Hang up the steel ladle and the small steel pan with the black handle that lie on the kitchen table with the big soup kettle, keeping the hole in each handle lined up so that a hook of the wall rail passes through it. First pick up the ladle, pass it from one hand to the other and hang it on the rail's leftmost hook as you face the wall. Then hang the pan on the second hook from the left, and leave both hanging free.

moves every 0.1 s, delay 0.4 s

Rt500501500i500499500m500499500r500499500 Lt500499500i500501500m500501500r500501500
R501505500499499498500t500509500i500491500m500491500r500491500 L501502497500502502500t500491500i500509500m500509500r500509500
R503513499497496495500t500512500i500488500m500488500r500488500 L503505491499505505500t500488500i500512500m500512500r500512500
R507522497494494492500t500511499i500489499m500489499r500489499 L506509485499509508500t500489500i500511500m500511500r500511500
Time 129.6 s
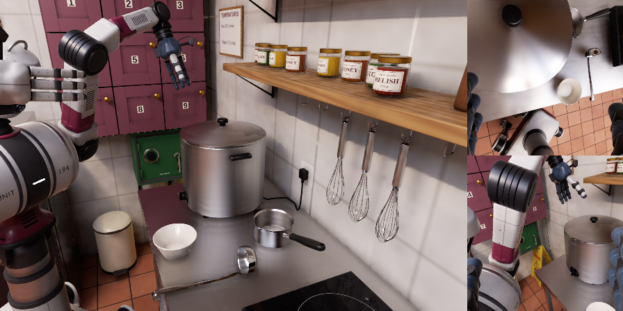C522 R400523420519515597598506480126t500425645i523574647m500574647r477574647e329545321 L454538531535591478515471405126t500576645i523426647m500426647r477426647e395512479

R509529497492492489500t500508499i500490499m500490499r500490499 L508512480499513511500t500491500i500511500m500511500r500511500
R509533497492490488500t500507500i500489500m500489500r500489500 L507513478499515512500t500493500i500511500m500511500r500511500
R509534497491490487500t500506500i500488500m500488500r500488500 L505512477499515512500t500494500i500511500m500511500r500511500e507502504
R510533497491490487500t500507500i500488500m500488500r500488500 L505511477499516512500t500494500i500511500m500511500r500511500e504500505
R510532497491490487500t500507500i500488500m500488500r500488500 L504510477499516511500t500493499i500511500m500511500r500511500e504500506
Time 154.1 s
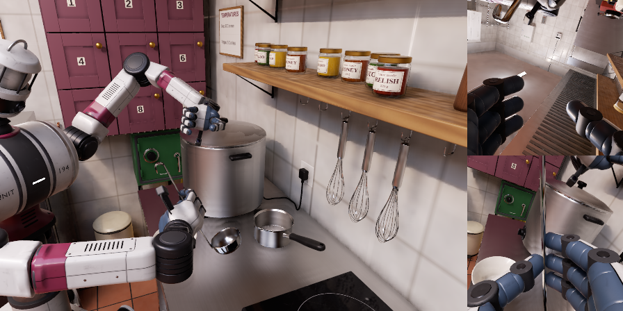C522 R469595421494512599590458510000t500491644i523507647m500507646r477505646e393585352 L478557454500493400598518499042t500531645i523471646m500471646r477471646e413531551

R512472506502506518500 Lt500501500
R512472505502506517500
R510475504502506515500
R508480504502505513500 Li500500499m500500499r500500499
R507486503501504509500
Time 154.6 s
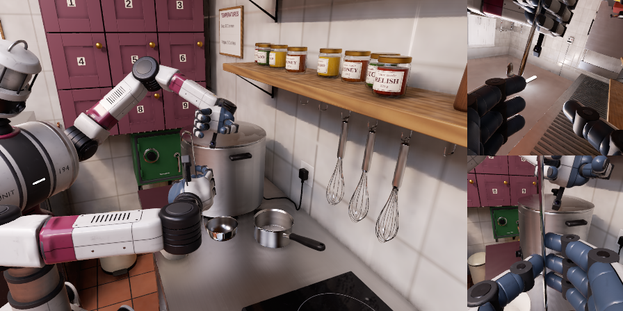C522 R476581423501509600599487500000t500491644i523507647m500507646r477505646e396578360 L486556447491494401598516490038t500528644i523472646m500472646r477472646e424534539

R505491502500502506500 L501500499
R502495501501501503500
hold
hold
L499498492501501501500t500496500i500503500m500503500r500503500
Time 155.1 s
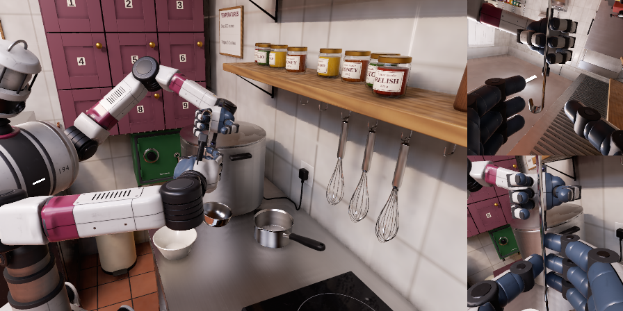C522 R482569425508507599599514491000t500491644i523507647m500507646r477506646e398573365 L486556447491494401598516490040t500529645i523472646m500472646r477472646e424534539

L500497484i500504500m500504500r500504500
L500497474502502501500t500496500
L500496469503503502500t500496500i500504500m500504500r500504500
L499497471i500504500m500504500r500504500
L498499477t500495499i500502500m500502500r500502500
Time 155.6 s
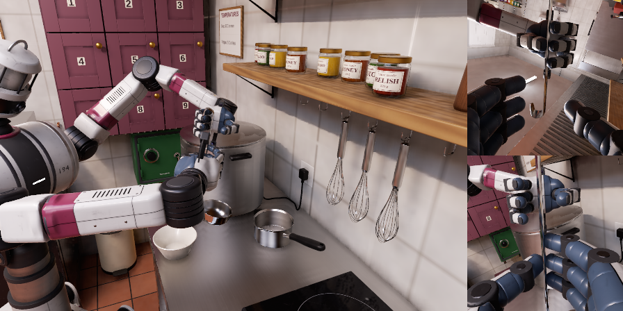C522 R482568426509506599598516490000t500491644i523507647m500507646r477506646e398572365 L486556445491495401598517490037t500528645i523473646m500473646r477473646e424534538

L498500484t500498500i500502500m500502500r500502500
L499499489t500495499i500502500m500502500r500502500
Lt500500501i500501501m500501501r500501501
Lt500496499i500502500m500502500r500502500
Lt500502501i500500501m500500501r500500501
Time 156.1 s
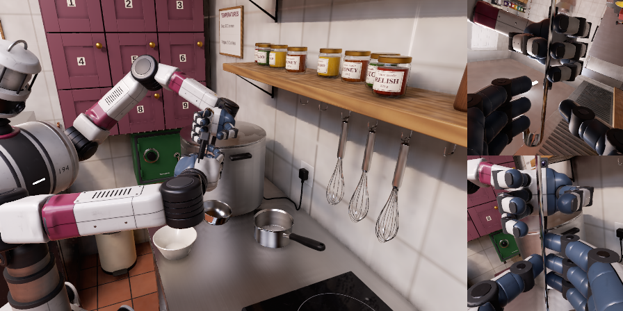C522 R482568425509506599598516490000t500491644i523507647m500507646r477506646e398572365 L485555431488497401597519487027t500523644i523478646m500478646r477478646e427532527

Rt500518491m500489495r500486493 L500500500t500496501i500505500m500505500r500505500
Lt500497501i500505500m500505500r500505500
Lt500496501i500506500m500506500r500506500
Lt500495500i500505500m500505500r500505500
Lt500494500i500505500m500505500r500505500
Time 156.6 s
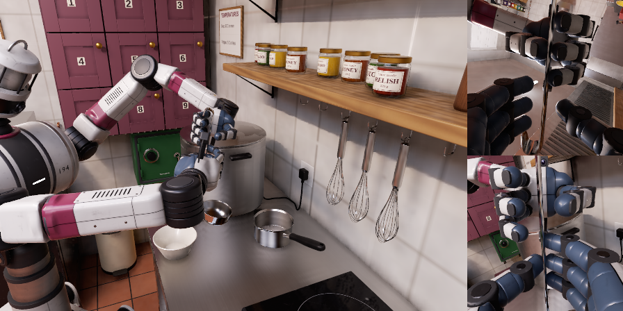C522 R482568425509506599598516490000t500491644i523507647m500507646r477506646e398572365 L485554429488497401597519488023t500521644i523479647m500479647r477479647e428531526

Lt500494500i500506500m500506500r500506500
Lt500494500i500506500m500506500r500506500
Lt500494500i500506500m500506500r500506500
Lt500494500i500506500m500506500r500506500
Lt500495498i500503499m500503499r500503499
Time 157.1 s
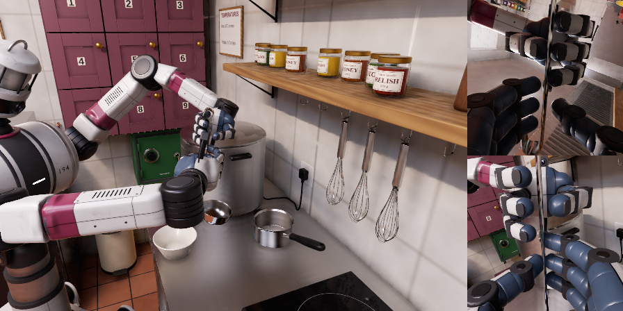C522 R482568425509506599598516490000t500491644i523506647m500507646r477506646e398572365 L485554429488497401597519488009t500514645i523487647m500487647r477487647e428531525

Lt500486493i500507496m500507496r500507496
R500500500499500500500 Lt500478487i500511494m500511494r500511494
Lt500477486i500512494m500512494r500512494
Lt500477486i500514494m500513494r500513494
Lt500477487
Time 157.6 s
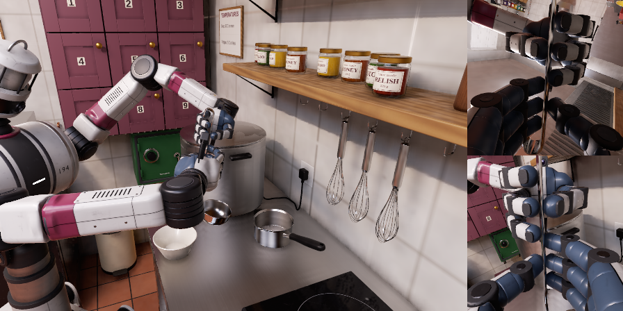C522 R482568425509506599598516490000t500491644i523507647m500507646r477506646e398572365 L485554429488497401597519488000t500510646i523492648m500492648r477492648e427531525

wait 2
Rt500509496i500491496m500494498r500493497
Rt500499500i500499500m500499500r500499500
Rt500499500i500502500m500501500r500502500
Rt500498500i500503500m500503500r500503500
Rt500497499i500504499m500504499r500504499
Rt500492500i500510499m500509499r500510499
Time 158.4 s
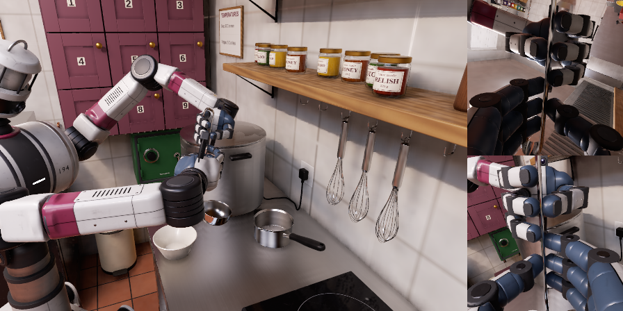C522 R482568425509507599598516490000t500491644i523507647m500507646r477506646e398572365 L485554429488497401597519488000t500508645i523493647m500493647r477493647e428531525

Rt500486501i500514500m500513500r500514500
Rt500489501
Ri500507500
hold
hold
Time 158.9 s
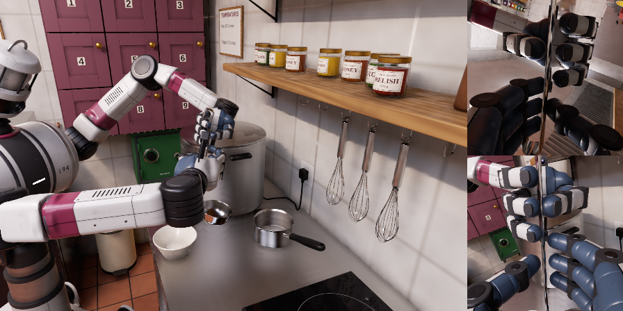C522 R482568425509507599598516490011t500485644i523514646m500513646r477513646e398572365 L485555429488497401597519488000t500508645i523493647m500493647r477493647e428531525

hold
hold
Rm500501500
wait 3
Re499495501
Re499489504
Re499487506
Re498488506
Re500490507
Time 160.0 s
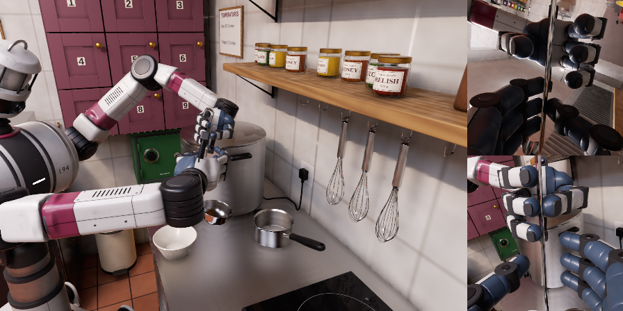C522 R482568425509507599598516490030t500475645i523523646m500523646r477523647e398572365 L485554429488497401597519488000t500508645i523493647m500493647r477493647e428531525

R500500500e500491507 L500500500
Re500491508
Re500491509
Re500491511
Re500492512
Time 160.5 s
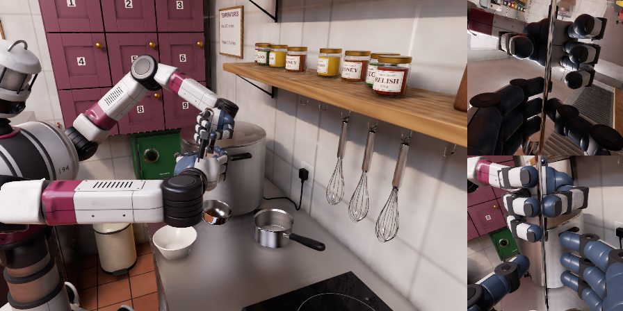C522 R482568425509507599598516490030t500475645i523523646m500523646r477523647e398566368 L485554429488497401597519488000t500508645i523493647m500493647r477493647e428531525

R500499499t500496500i500503500m500503500r500504500e500494510
R500498491t500490500i500510500m500510500r500510500e502503503
R500497480
R502496469
R501494464
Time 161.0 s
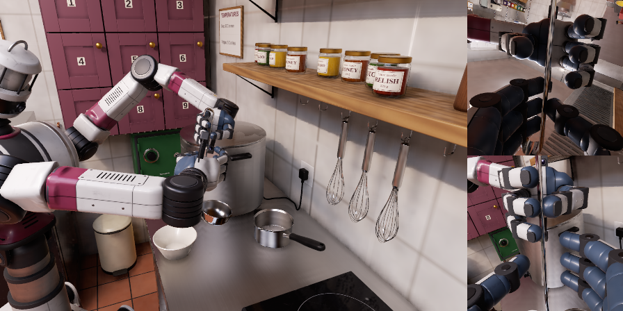C522 R482568425509507599598516490030t500475645i523523646m500523646r477523647e398561373 L485555429488497401597519488000t500508645i523493647m500493647r477493647e428531526

R495495464 L501500501500498500500
R487498467 L504500504498495499500
R479498468 L505499506497492499500e496502515
R472499468 L509500510496487499500
R469500466 L513502515496483499500
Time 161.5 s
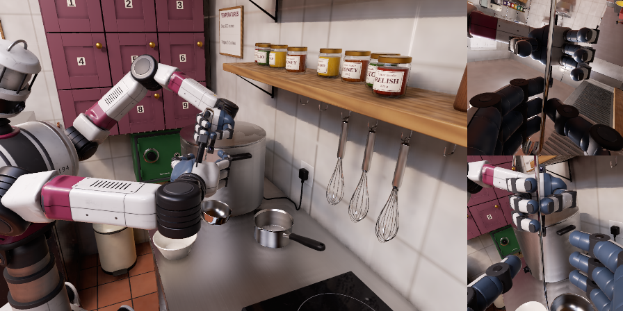C522 R482566413509507599598516490049t500466645i523533647m500533646r477532647e400570373 L485555429488497401597519488000t500508645i523493647m500493647r477493647e428531526

R468501465 L516503517496482499500
R469501466 L517503516496482499500
R473501470e480485483 L519504517496481499500
R478501475 L519505518497481500500
R484500483 L519505519498481500500
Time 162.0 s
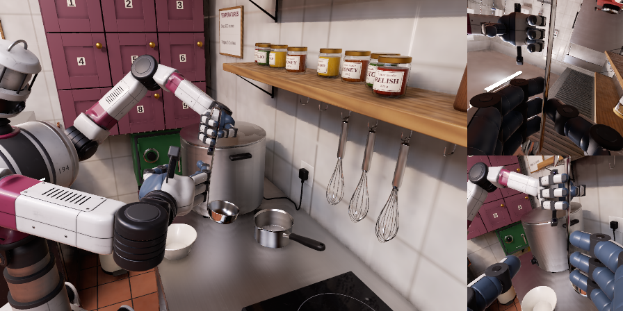C522 R471566396509506599598516490050t500466645i523533647m500533646r477533647e388554357 L490555433507492401598518505000t500508645i523493647m500493647r477493647e425532534

R489500489 L519505519498481500500
R495500494 L519506520498481500500
L519507520499481501500
L519506520499481501500
L517505519500481501500
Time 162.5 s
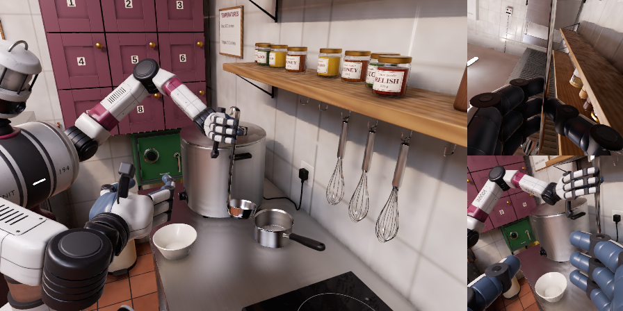C522 R457566381510506599598516490050t500466645i523533647m500533646r477533647e377546348 L501557442540485410591518538000t500508645i523493647m500493647r477493647e423537545

L517505520500480501500
L516505521500480501500
L514504521500480501500
L512502520500480501500
R499500500 L511501520500481501500
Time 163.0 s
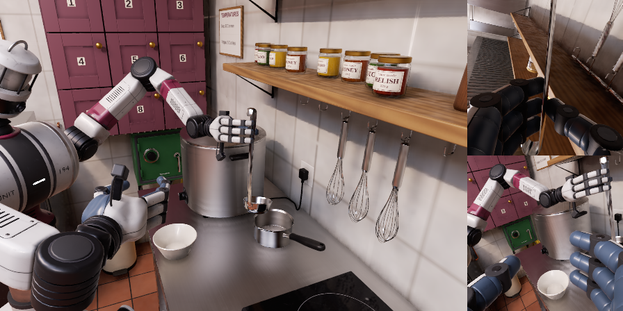C522 R456566380509507599598516490050t500466645i523533647m500533646r477533647e377546347 L512561453569485429573520566000t500508645i523493647m500493647r477493647e421534544

L510501520500481501500t500478488i500514493m500514494r500514494e497487473
R500500500 L508501519500480501500e497487472
L507500519500480502500
L505498518500480502500
L503497518500480502500
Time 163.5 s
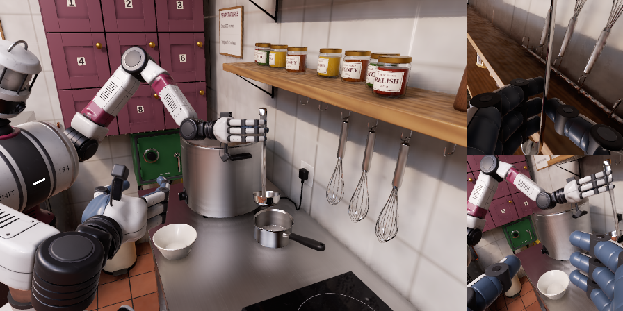C522 R456566380509507599598516490050t500466645i523533647m500533646r477533647e377546347 L520563465589487457545521587000t500508645i523493647m500493647r477493647e418524531

L501497518500481502500
L500496517500481503500
L499495514500483503500
L498494511500486502500e495497481
L499495508500490501500
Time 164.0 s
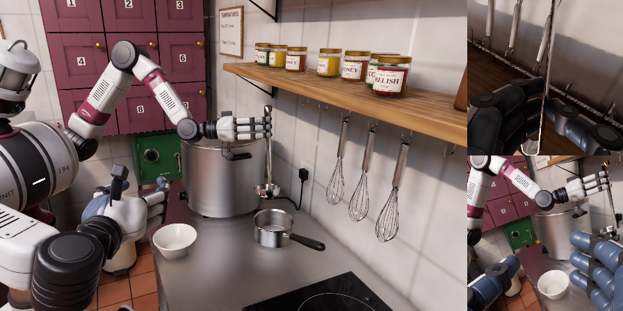C522 R456566380509507599598516490050t500466645i523533647m500533646r477533647e377546347 L524564476599491491511521597000t500508645i523493646m500493647r477492647e415518516

L499497505500493500500
L499498503
hold
hold
L502499501
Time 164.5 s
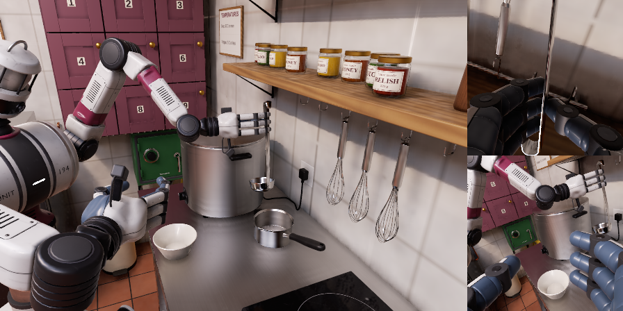C522 R456566380509507599598516490050t500466645i523533647m500533646r477533647e377546347 L523563484599496517485521597000t500508645i523493646m500493647r477492647e412516505

L508500508500499500500
L516501517501498500500
L525501526501498500500
L531502533501497499500e518513514
L534502534e521516515
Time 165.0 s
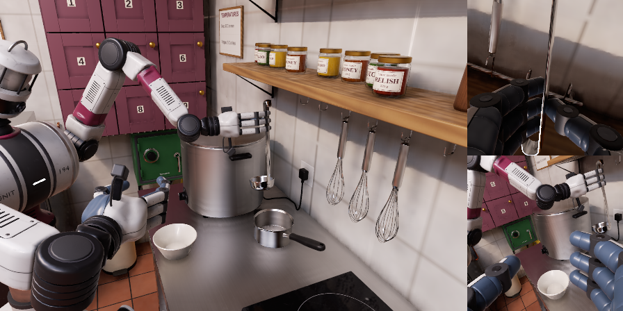C522 R456566380509507599598516490050t500466645i523533647m500533646r477533647e377546347 L524562485598495521480521596000t500508645i523493647m500493647r477493647e412516504

L535502532500498499500e520517513
L531501525e517516510
L526500518
L523499514
L523499511
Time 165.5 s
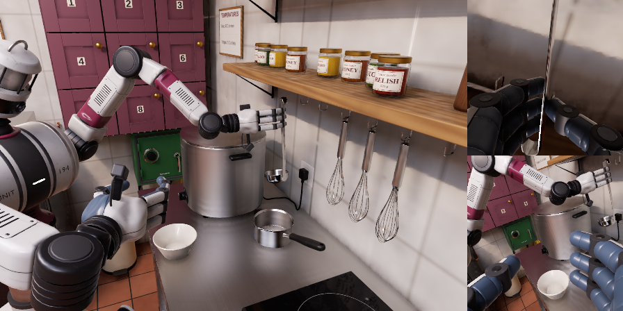C522 R456566380509507599598516490050t500466645i523533647m500533646r477533647e376546347 L537563499597494525477520595000t500508645i523493646m500493647r477492647e420521509

L521500509
L517501507
L512501505
L507501503
L503504501
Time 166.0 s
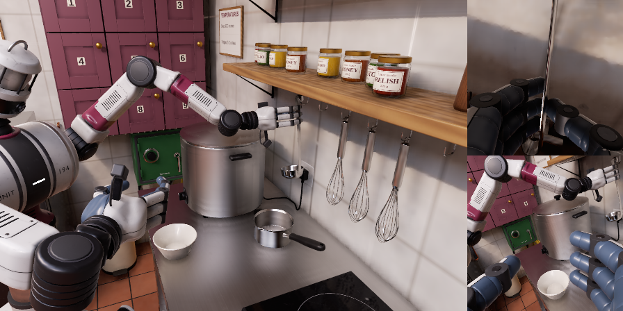C522 R456566380509507599598516490050t500466645i523533647m500533646r477533647e376546347 L554563509596494526475520595000t500508645i523493646m500493647r477493647e428529511

L503508501
L503511501
L502511502
L501510502
L501509502
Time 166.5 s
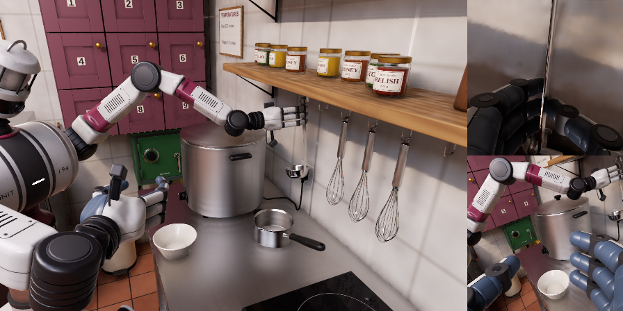C522 R455566380509507599598516490050t500466645i523533647m500533646r477533647e377546347 L558563510596494526476520595000t500508645i523493646m500493647r477492647e432533511

hold
L502503501
hold
hold
Lt500489495i500507497m500507497r500508497
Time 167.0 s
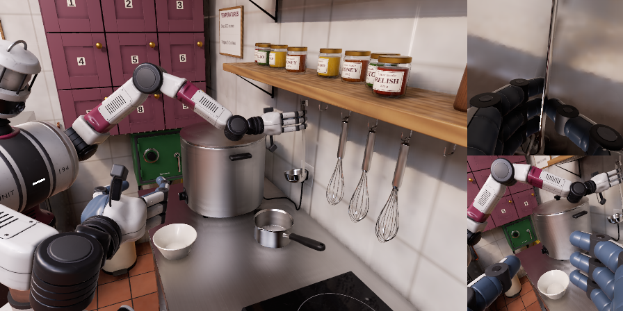C522 R455566380509507599598516490050t500466645i523533647m500533646r477533647e377546347 L557568510596494526476520595000t500508645i523493646m500493647r477492647e433534511

Lt500501500i500501500m500501500r500501500
Lt500502500i500499500m500499500r500499500
Lt500502500i500497500m500497500r500497500
Lt500503500i500496500m500496500r500496500
Lt500507500i500492500m500492500r500492500
Lt500511500i500489500m500489500r500489500
Lr500491499
Li500494500
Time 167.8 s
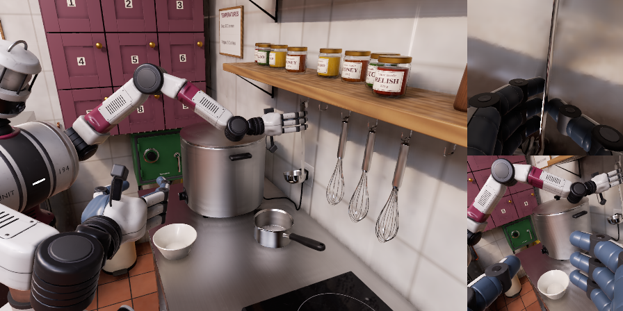C522 R456566380509507599598516490050t500466645i523533647m500533646r477533647e377546347 L558568510596494526476520595002t500511645i523492647m500491647r477491647e433535511

hold
hold
hold
hold
hold
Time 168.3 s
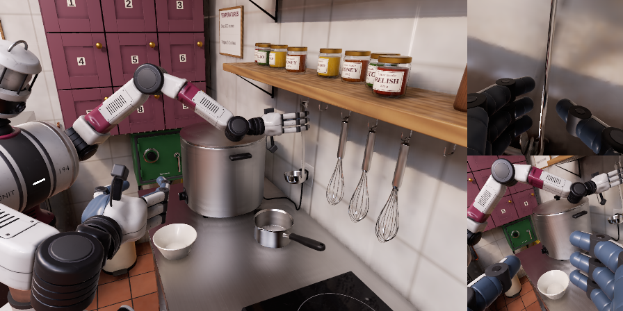C522 R456566380509507599598516490050t500466645i523533647m500533646r477533647e377546347 L558568510596494526476520595023t500521645i523480647m500480647r477480647e433535511

L489500495t500508500i500492500m500492500r500492500
L477499490t500511500i500489500m500489500r500489500e487485503
L466499483501501501500i500490500e482480502
L463502478501502503500e480478497
L471510470503505507500e483482493
L482517465506508511500e489489491
L489523464507510512500t500501500
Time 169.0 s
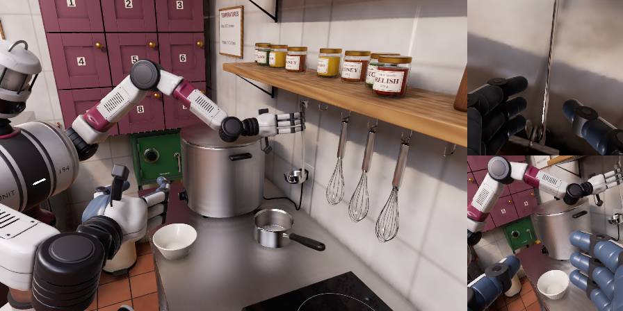C522 R456566380509507599598516490050t500466645i523533647m500533646r477533647e377546347 L551568508596494526476520595039t500529645i523472647m500472647r477471647e431532511

L492525465508511512500
L493526468508512512500
L495527470508511512500
L497528473509511512500
L499528475509511511500
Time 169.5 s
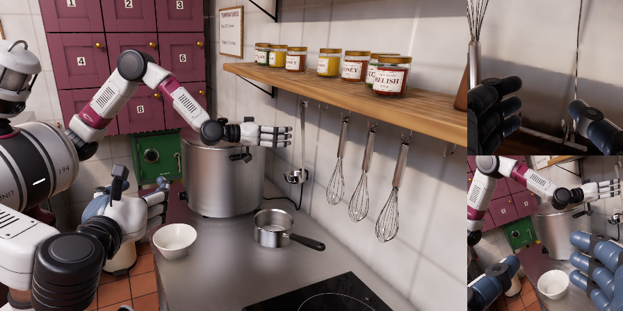C522 R456566380509507599598516490050t500466645i523533647m500533646r477533647e377546347 L539577491599508513486508599047t500533645i523468647m500468647r477468646e423524508

L499528478509512511500e506506496
L500528480509512511500e507507497
L501526483509512511500e508507496
L502526484509512511500e508508495
L503526486509511511500e509510496
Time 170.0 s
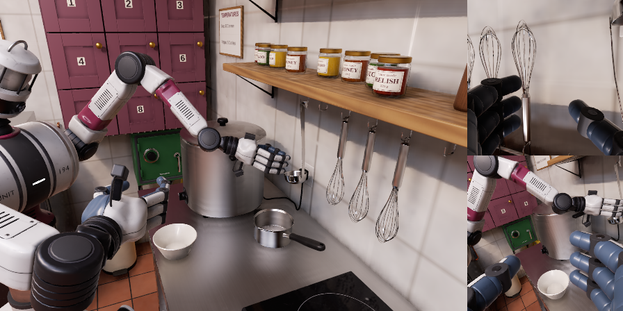C522 R456566380509507599598516490050t500466645i523533647m500533646r477533647e377546347 L537592475596527496507490599047t500533645i523468647m500468647r477468646e424525501

L503527488509511511500e510511496
L504525489508512511500e510512496
L503525491508512511500
L503525493509512511500
L505523494509512510500
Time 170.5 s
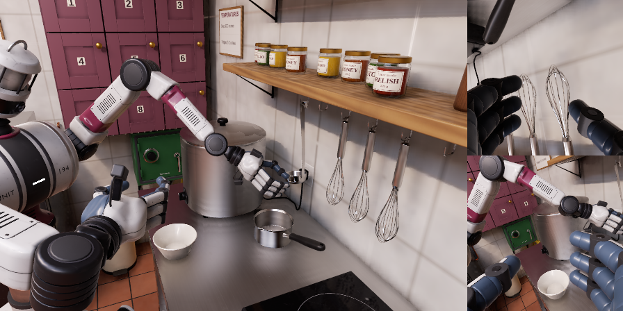C522 R456566380509507599598516490050t500466645i523533647m500533646r477533647e377546347 L537606467587546484529477593047t500533645i523468647m500468647r477468646e428529499

L505523495508512510500
L504522495508512510500
L504521496508512510500
L504519497507511510500
L503516499506509508500
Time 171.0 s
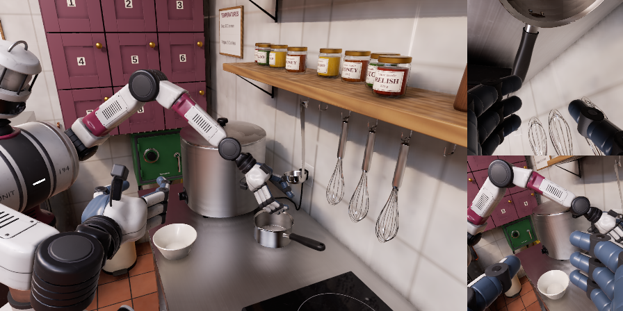C522 R456566380509507599598516490050t500466645i523533647m500533646r477533647e376546347 L539621462570567475556471578047t500533645i523468647m500468647r477468646e434537496

L503512500505507505500
L501507500502504503500
hold
L500500500
hold
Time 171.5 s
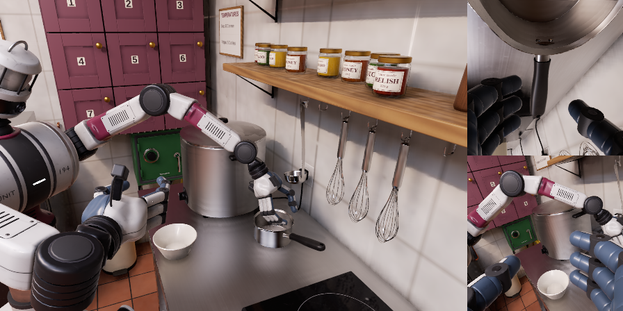C522 R456566380509507599598516490050t500466645i523533647m500533646r477533647e376546347 L540631460552581473574472561047t500533645i523468647m500468647r477468646e441548495

L501501499t500496500i500504500m500504500r500504500
L503506498t500495499i500503500m500503499r500502500
L507513496t500497500i500503500m500503500r500503500
L511520494500499500500t500494499i500503500m500504500r500503500
L512525493t500489497i500506499m500506499r500506499
L512525493500499499500t500501500i500501500m500501500r500501500
